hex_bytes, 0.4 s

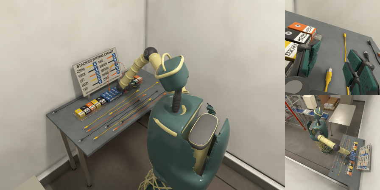R -48 1275 1739, 63 37 69, 74 0 -68, 60. Base. Camera 2212, 1 63 78, 100 -1 0

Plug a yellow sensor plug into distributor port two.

68685E883778800834D45800800800
